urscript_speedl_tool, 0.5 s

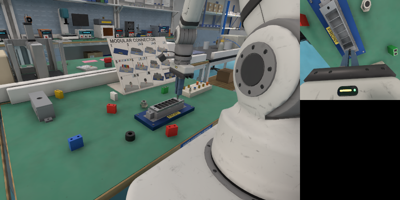R 131 261 654, 0 100 0, -37 0 93, 7. Base. Camera 346, 2 42 91, 100 -4 0

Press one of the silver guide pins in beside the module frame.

speedl(in_tool([0.000, -0.001, 0.018, 0.00, 0.00, 0.00]), a=5)
rq_move(255)
set_base([0.000, 0.000, 0.000])
